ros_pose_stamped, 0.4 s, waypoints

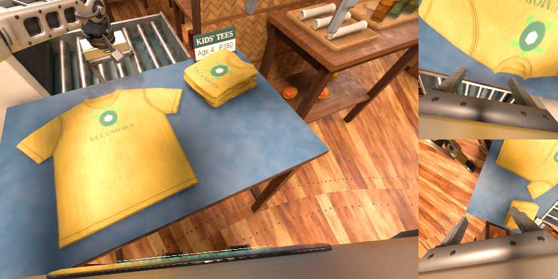R 363 -132 367, 0 0 -100, 54 84 0, 95. L 634 234 87, 16 7 -98, -38 93 0, 95. Base. Head -5 57. Camera 110 -6 478, 54 -5 -84, -9 -100 0
right_pose: {position: {x: 0.3634, y: -0.1320, z: 0.3673}, orientation: {x: -0.282, y: -0.959, z: 0.002, w: 0.001}}
right_gripper: {position: 0.0947}
left_pose: {position: {x: 0.6338, y: 0.2343, z: 0.0867}, orientation: {x: -0.191, y: 0.978, z: 0.017, w: 0.087}}
left_gripper: {position: 0.0950}
base: {forward: 0.0000, left: 0.0000, turn_left: 0.000}
head: {pan: -0.088, tilt: 0.996}

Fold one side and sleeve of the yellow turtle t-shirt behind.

right_pose: {position: {x: 0.3699, y: -0.0834, z: 0.3203}, orientation: {x: -0.444, y: -0.896, z: -0.001, w: -0.001}}
right_gripper: {position: 0.0887}
left_pose: {position: {x: 0.6338, y: 0.2342, z: 0.0808}, orientation: {x: -0.191, y: 0.978, z: 0.017, w: 0.087}}
left_gripper: {position: 0.0890}
head: {pan: -0.087, tilt: 0.995}
